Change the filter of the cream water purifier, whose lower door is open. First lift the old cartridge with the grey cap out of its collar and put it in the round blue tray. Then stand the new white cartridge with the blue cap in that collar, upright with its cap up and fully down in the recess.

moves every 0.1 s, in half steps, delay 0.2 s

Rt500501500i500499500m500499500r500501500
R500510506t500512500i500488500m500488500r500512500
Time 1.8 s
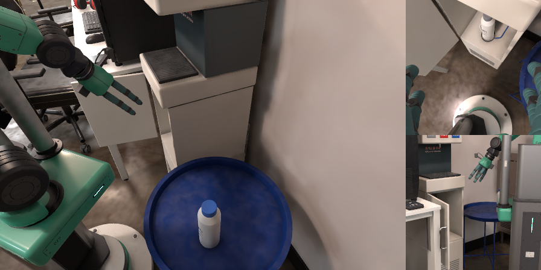C544 R431602400518585549584513447126t518426647i518574647m482574647r482426647e379510318

R500526516498502502500
R497548532498506504500t500510499i500490499m500490499r500510499
R497568548496510506500t500506499i500497499m500497499r500503499
R495584558496510506500t500505500i500496500m500496500r500504500
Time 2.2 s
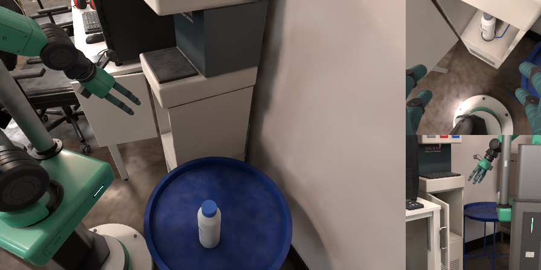C544 R431605402518586548583513446109t518437647i518562647m482562647r482438647e381510320

R495594562494512506500t500499501i500492501m500492501r500508501
R497600560496514502500t500511502i500472500m500472500r500528500
R499600558498514496500t500501501i500494501m500494501r500506501
R501604552498514492500t500516499i500482499m500482499r500518499
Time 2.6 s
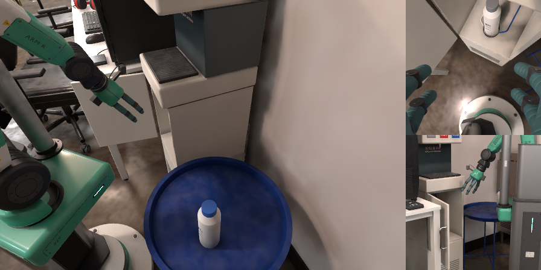C544 R431625415519588543577514438090t518443648i518550647m482550647r482450647e397511346

R503606548500514488500t500496498i500514499m500514499r500486499
R509606544502512484500
R511608540506512480500
R519608536511512476500t500497500
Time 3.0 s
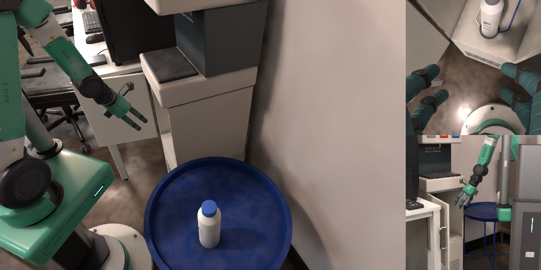C544 R431644424528587540572509431081t518449647i518546648m482546648r482454648e403518367

R529606535515512472500
R539596531519512468500
R545578525521512468500
R544564517523510468500
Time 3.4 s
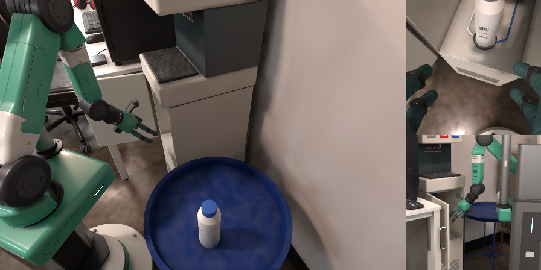C544 R438668432548576544566502425097t518443647i518556647m482556647r482444647e407545402

R544552511523508470500
R534538507519506476500
R526524503514504482500
R514512502508502488500
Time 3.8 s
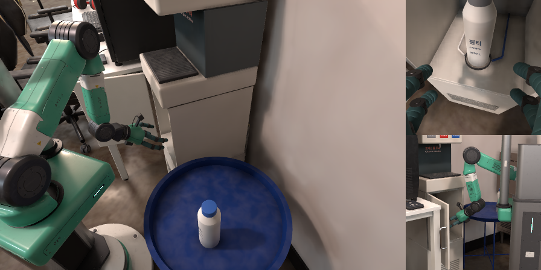C544 R447679435564558550562500421097t518443647i518556647m482556647r482444647e410568416

hold
hold
hold
R502500500t500502500i500499500m500499500r500501500
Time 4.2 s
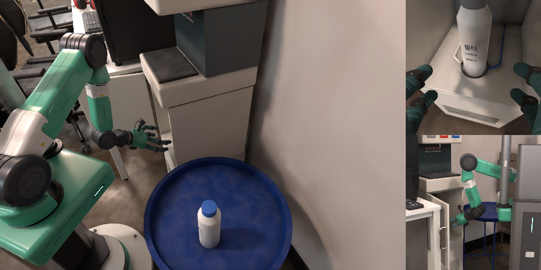C544 R448680435567553552561500421097t518443647i518556647m482556647r482444647e410573418

R512502506t500507500i500489500m500489500r500511500
R524504517t500506500
R539506529t500508500i500495500m500495500r500505500
R549506537t500501500i500497500m500497500r500503500
R563508543
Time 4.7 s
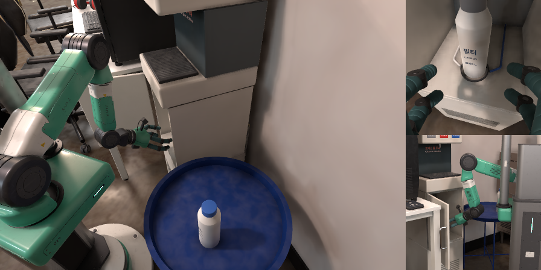C544 R453681438567553551561500421081t518450647i518547647m482547647r482453647e414573417

R567510548t500501500
R563510545t500499500
R555508541502500500500t500506500i500491500m500491500r500509500
R543506529t500503500i500499500m500499500r500501500
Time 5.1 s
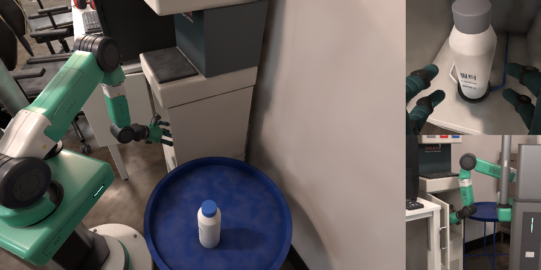C544 R466683448567553551561500421079t518451647i518546647m482546647r482454647e423574414

R530504521t500507500i500493500m500493500r500507500
R514502510t500500499i500504500m500504500r500496500
Rt500499500
R500500500
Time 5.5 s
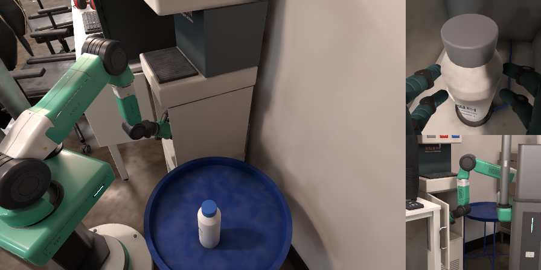C544 R472684452567553552561500421068t518457646i518541647m482541647r482459647e427575413

R500500500
hold
Rt500512500i500488500m500488500r500512500
hold
Rt500511500i500489500m500489500r500511500
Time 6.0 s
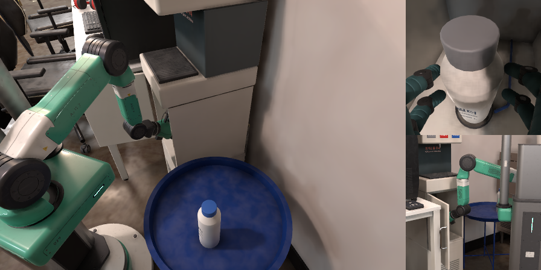C544 R472684452567553552561500421074t518455647i518545647m482545647r482455647e427576413

Rt500504499i500494499m500494499r500506499
Rt500510498i500486497m500485497r500515497
Rt500516496i500476494m500475494r500524494
R500490500t500517496i500476494m500475494r500525494
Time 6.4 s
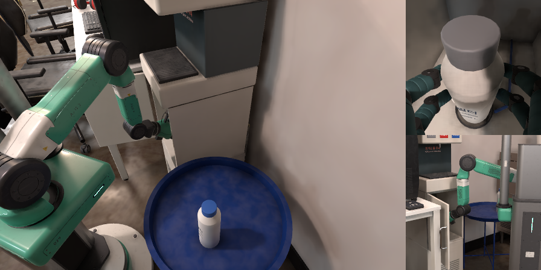C544 R472684452567553552561500421054t518465646i518535647m482536647r482465647e427576413

R500474500r500524494
R500458500
R500454502
R500464500
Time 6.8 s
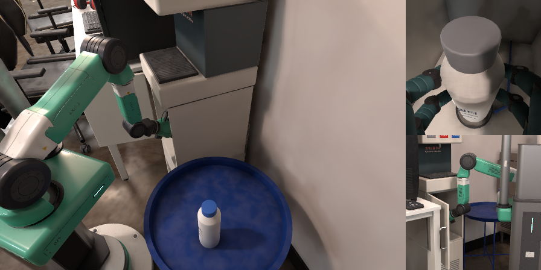C544 R472680452567553552561500421052t518466646i518534646m482535646r482465646e427571412

R500480500
hold
hold
hold
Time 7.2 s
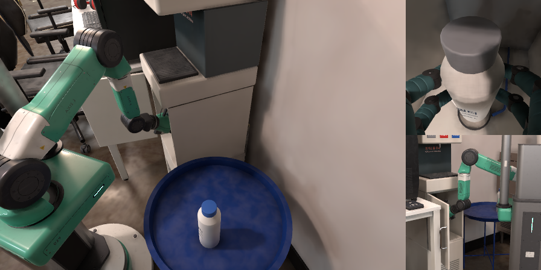C544 R473675452567553552561500421052t518466646i518534646m482535646r482465646e426567410

R488492490500504500500
R472484477500510500500
R453472461500516500500
R441466449500522500500
R433458438500526500500
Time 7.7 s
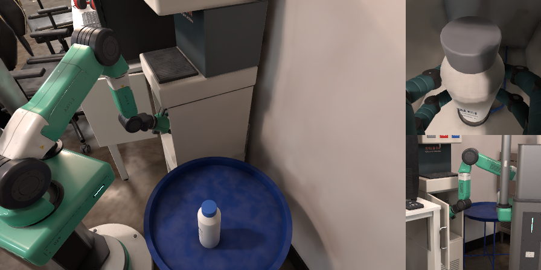C544 R469673449569553549557500418052t518466646i518534646m482535646r482465646e421564411

R429454432498528500500
R436448427500530500500
R444446421500530500500
R458444415500532500500
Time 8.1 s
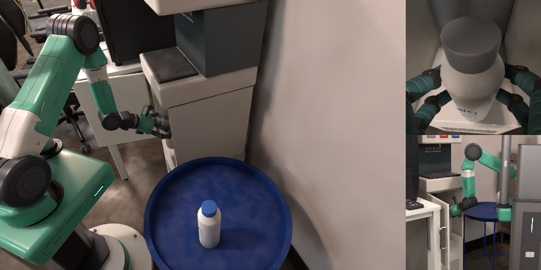C544 R456665436577553535542500409052t518466646i518534646m482535646r482465646e405554410

R468442411498532500500
R482442408498534500500
R494446406498534502500
R510452408498536502500
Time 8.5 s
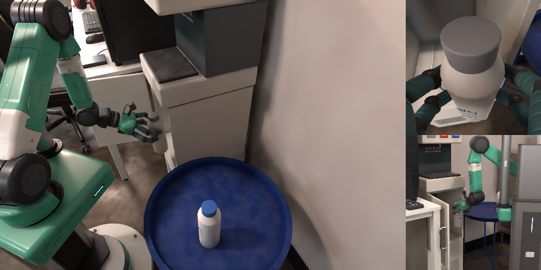C544 R448655421582553521524501403052t518466646i518534646m482535646r482465646e397546405

R524456411500540500500
R540462415500540500500
R556468421498536500500
R576478430498528500500
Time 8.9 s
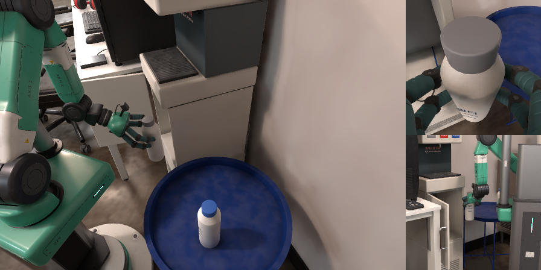C544 R450645402584554500499500400052t518466646i518534646m482535646r482465646e396536396

R591488442498518500500
R599496456500504500500
R605502466500492500500
R607508474500484500500
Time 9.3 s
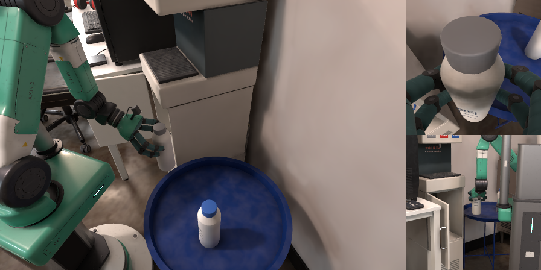C544 R464640386582555482479499402052t518466646i518534646m482535646r482465646e409531388

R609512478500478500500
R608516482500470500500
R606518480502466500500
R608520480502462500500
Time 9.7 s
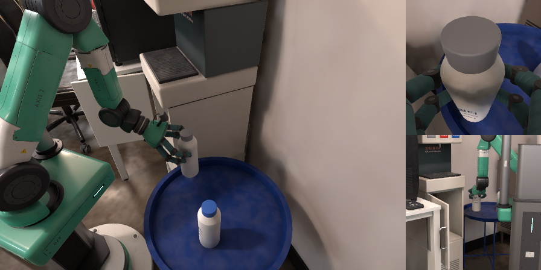C544 R489642380583555491490499401052t518466646i518534646m482535646r482465646e432533376

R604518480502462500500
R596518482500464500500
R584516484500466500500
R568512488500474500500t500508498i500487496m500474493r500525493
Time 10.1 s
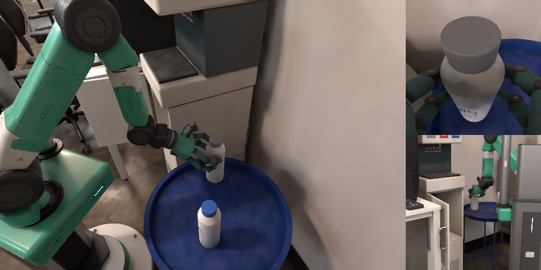C544 R510646376582555512515500401050t519467646i518533646m482534646r482466646e449537361

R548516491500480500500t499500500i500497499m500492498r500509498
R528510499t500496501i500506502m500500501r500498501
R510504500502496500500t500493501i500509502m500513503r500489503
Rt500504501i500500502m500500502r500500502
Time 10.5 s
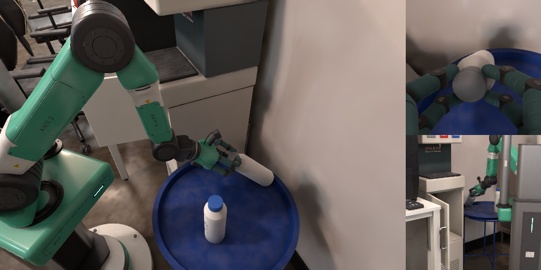C544 R523649374579555525531499405028t518475644i518519643m482518643r482481643e456541352

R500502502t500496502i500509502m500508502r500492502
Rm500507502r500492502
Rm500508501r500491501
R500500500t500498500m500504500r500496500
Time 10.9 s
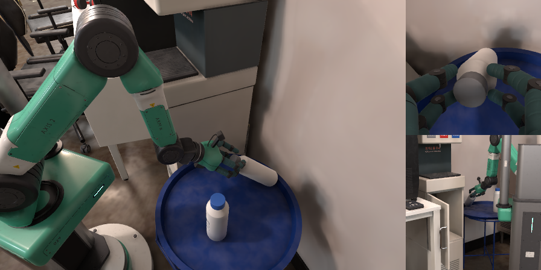C544 R523649374579555526531500405039t518472646i518527646m482528646r482472646e456541352

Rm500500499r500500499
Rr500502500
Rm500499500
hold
